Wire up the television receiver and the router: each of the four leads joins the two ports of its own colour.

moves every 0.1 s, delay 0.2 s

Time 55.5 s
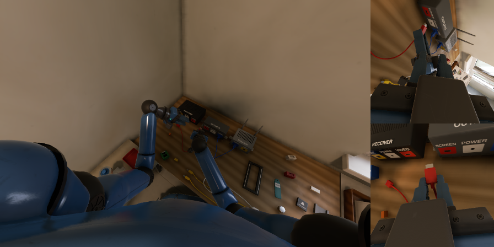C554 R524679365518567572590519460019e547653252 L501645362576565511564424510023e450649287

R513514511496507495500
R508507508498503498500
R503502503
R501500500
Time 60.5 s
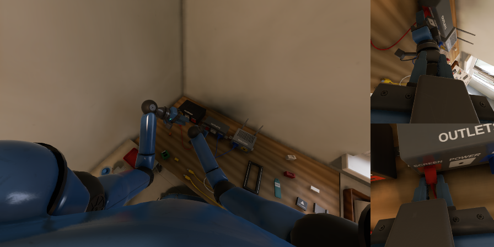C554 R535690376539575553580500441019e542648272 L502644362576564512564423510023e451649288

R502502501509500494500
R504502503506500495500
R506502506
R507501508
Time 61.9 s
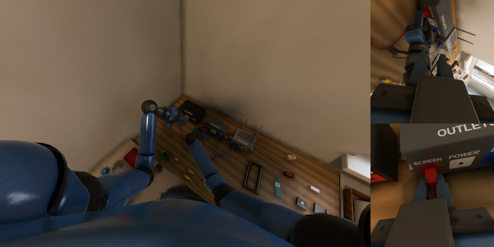C554 R535691377546562563581500441019e542649268 L502644362576564512564423510023e451649289

R501500500
R500500499
R500500498
hold
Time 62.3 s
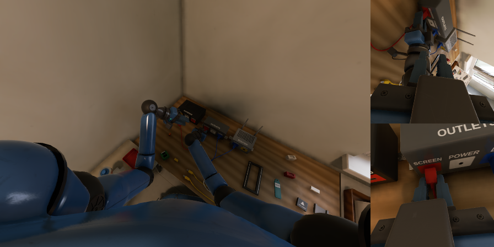C554 R534691374547561564581500441019e541649265 L501645361576565511564424510023e450648286

hold
hold
hold
R500500499500500500512 L496508506500498504500
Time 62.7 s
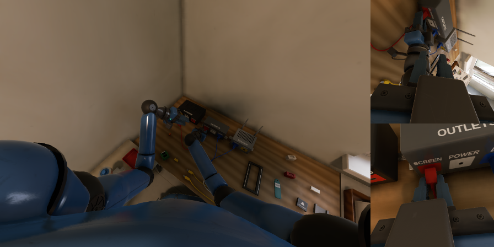C554 R534691375547561564581500441019e541649265 L501645362576564511564424510023e450649287

R500500500 L492517513499495508503
L490524519497492511500
L487530524496489514505
L485536528495488517500
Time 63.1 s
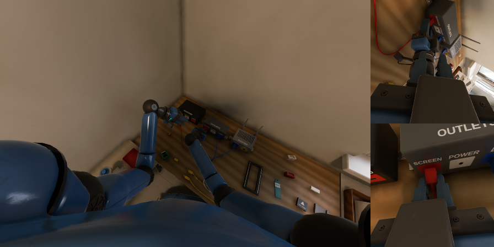C554 R534691375547562564581500441027e541649266 L499650366569571514569429514023e450648288

R500498499 L484539531494487519500
R496490493 L483540532493486519500
R491481487 L483539530493486518500
R489472484 L485534527493488515500
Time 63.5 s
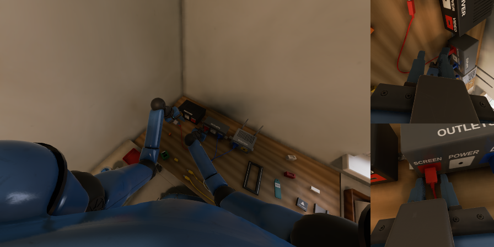C554 R534690375547561564581500441031e541649265 L492666379546587518580451534028e453646294

R489467485 L487529523493490513500
R492470489 L490523518494491510500
R495477494 L493517513496494507500
R498487497 L496509507498497504500
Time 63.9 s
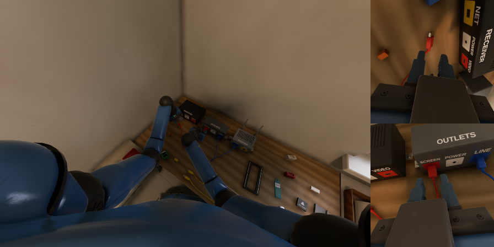C554 R529677368546561564581500441031e541650262 L486681390523596514581474552028e457640304

hold
hold
hold
L500506502
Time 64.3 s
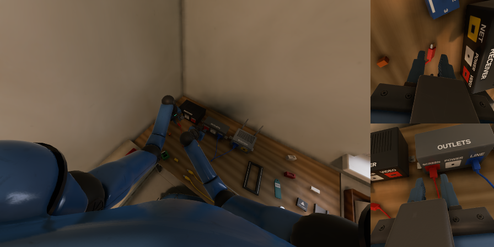C554 R528673367547561564581500441031e540650261 L485684393517598512580479556028e458637308

L500513506
L500517507
L500519506
L501518503
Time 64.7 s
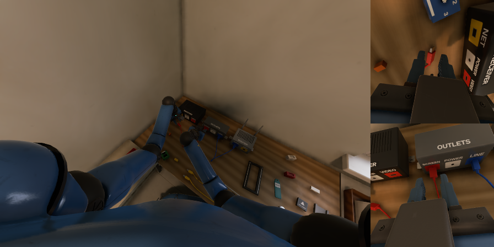C554 R528673367547561564581500441031e540650261 L485688394517598512580479556028e458636309

L502513502
L502507501
hold
hold
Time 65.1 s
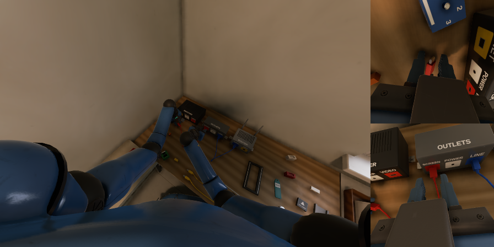C554 R528673367547561564581500441031e540650261 L485695396517598512580479556028e458635311

L500499499500499500472
hold
hold
L500500500
hold
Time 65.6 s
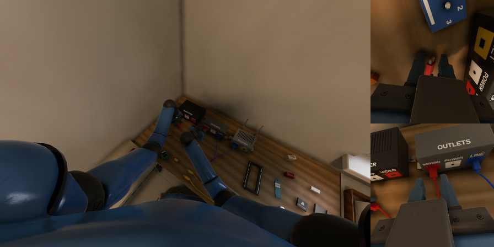C554 R528673367547561564581500441031e540650261 L485695396517598512580479557028e459635310

hold
hold
hold
R495500499503497504500 L500487500500501500500
R489500497506493510500 L503475498501503499500
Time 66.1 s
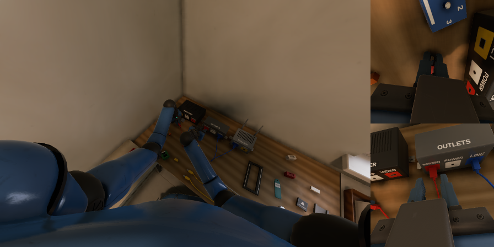C554 R528673367547561564581500441031e540650261 L485695396517598512580479556010e459635311

R485501494508490515500 L513469490505512492500
R482501492509487518500 L525471479508522484500
R479501492509485521500 L534479471509530477500
R477502493509484524500 L539487468508534472500
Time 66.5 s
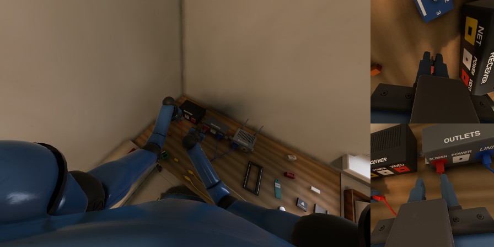C554 R524673366532561572585516449031e544652255 L488687394523596514583473549010e458637308

R478503494507485523500 L537492470504533472500
R482502495505487519500 L532494474501529476500
R486501496504489515500 L524495480500522481500
R490501497502492511500 L517496486499515486500
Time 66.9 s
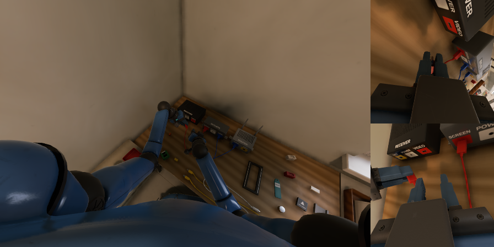C554 R515674363494556583582549473031e552654243 L504680381561579503579439504010e454642301

R494501498501496506500 L509498491499508493500
L503499497499503498500
hold
hold
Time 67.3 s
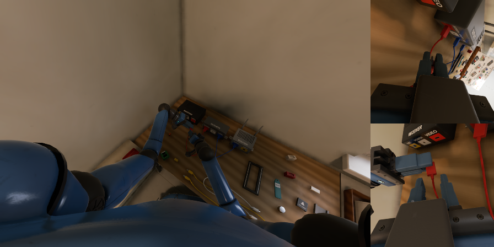C554 R510675361475550583575564484031e553654238 L511678374575564485563424487010e454640304

R499502504
R498505508
R497507511
R497508512
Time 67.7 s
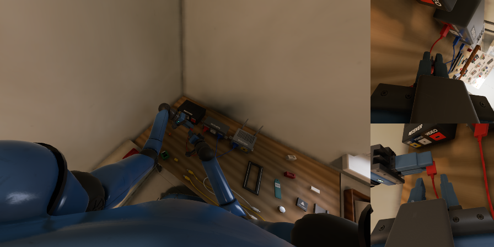C554 R510675362475550583575564484031e553654239 L511678374575564484563423487010e455640304

R497506511
R498505509 L500500499
R499503505
R499501501
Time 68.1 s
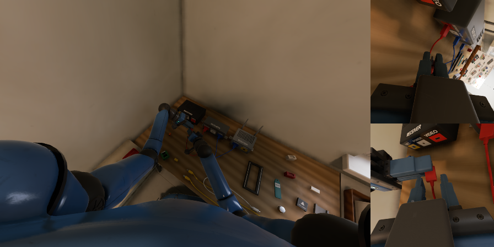C554 R508678367475550583575564484031e552654244 L511678374575564484563423487010e455640304

hold
R500499499500500500469
hold
R500500500
hold
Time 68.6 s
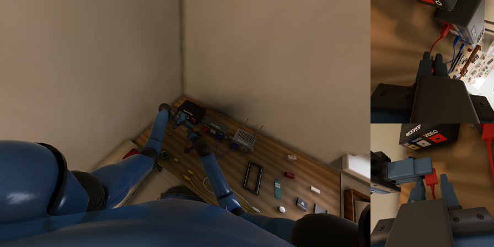C554 R508679368475550583575564484031e551654245 L511678374575564484563423487010e455640304

hold
hold
hold
hold
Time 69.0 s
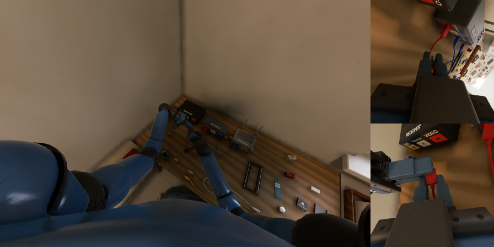C554 R508679368475550583575564484019e551654245 L511678374575564484563423487010e455640304

L500499500500500500513
hold
hold
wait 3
L492495501501500501500
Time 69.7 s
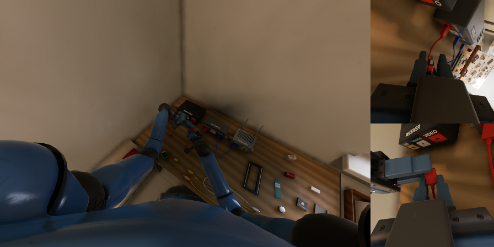C554 R508679368475550583575564484019e551654245 L511678374575564485563423487023e455640304

L479486503502500502500
L467482498507500506500
L458486487515500512500
R500501501499502498500 L456493477522501516500
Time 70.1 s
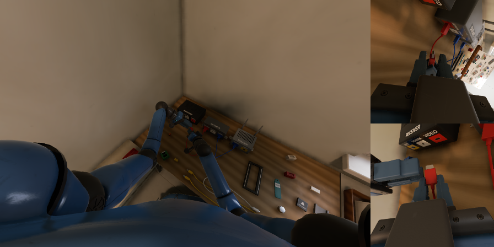C554 R508679368475550583575564484019e551654245 L505674375573567487565426485023e453640304

R499503506498505492500 L458498471529502517500
R498506512496509485500 L461502469532504516500
R498509517494513480500 L462503469533507513500
R498511521492516477500 L465503471533509510500
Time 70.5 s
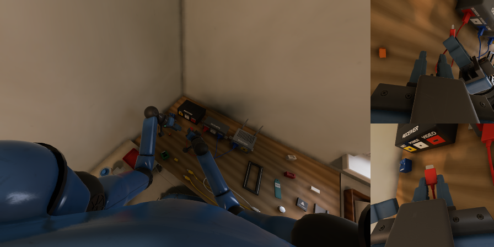C554 R508680371484553583579557479019e550654247 L486671365556582514579453461023e449649286

R498511523490517475500 L469503474530509507500
R499510522488516477500 L475503478525509504500
R500510521489514481500 L481502483519508502500
R502510518491510486500 L488501489513505501500
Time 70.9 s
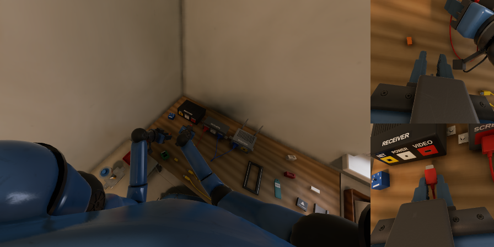C554 R507685380524563574586523454019e538649265 L472673353549574545576488436023e447654254

R506509515494506491500 L495501495506502501500
R507507511497503496500
R504504506
L501500499500500500500
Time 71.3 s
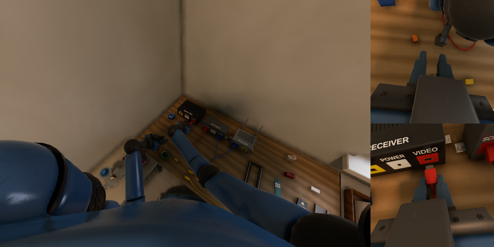C554 R509689388545564562580501441019e525637284 L467673349551567554572500431023e450653240

L500500499
hold
hold
R501500503
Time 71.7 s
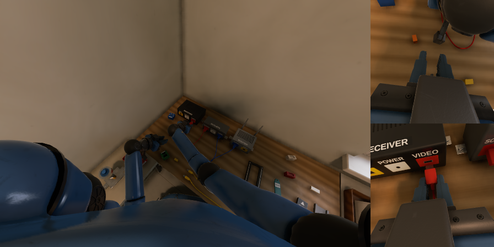C554 R509690389545564562580500440019e524635286 L467673349551567554572500431023e449653240

R503501506
R504501506500500499500
R503500505 L500499500
R503499505500500500500
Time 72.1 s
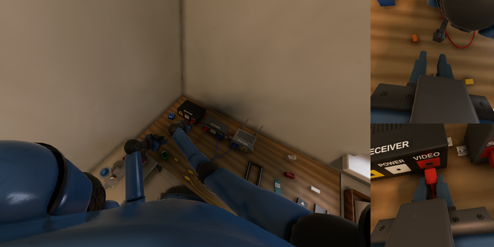C554 R510690390546564562580500440019e524634287 L467673349551567554572500431023e449653240

R505499506
hold
hold
hold
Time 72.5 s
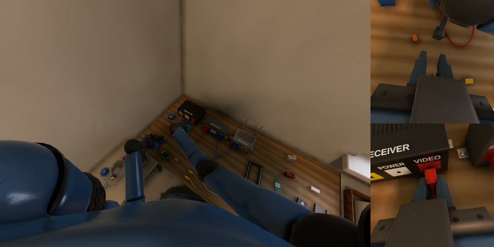C554 R511690392546564561580500440019e524633289 L467673349551567554572500431023e450653241

R504500506
R505500507
R507500510
R509500512
R509500512
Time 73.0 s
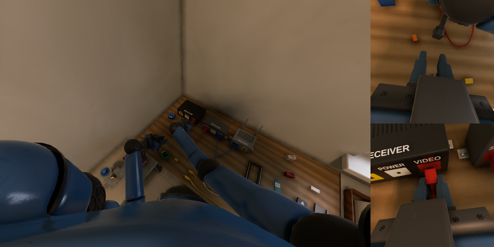C554 R511690392546564561580500440019e524633290 L467673349551567554572500431023e450653241

hold
hold
hold
R503500503
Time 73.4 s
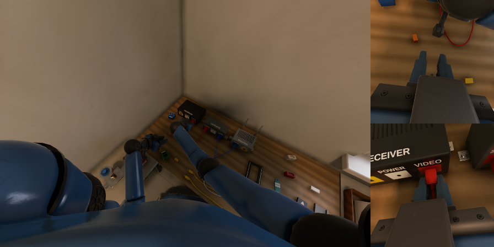C554 R512690393546565561580500440019e524632291 L467673349551567554572500431023e450653241

R500500499
R500500498
R500500498
hold
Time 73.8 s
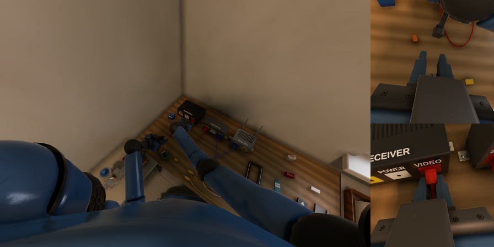C554 R511690392546564561580500440019e524633289 L467673348551567553572500431023e449653240

hold
hold
hold
R500500498500500500512
R500500499
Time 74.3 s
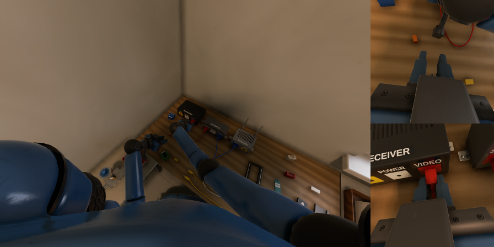C554 R511690392546564562580500440019e524633289 L467673348551567553572500431023e449653240

hold
hold
R500500499
R500498498500500500511
R497490493
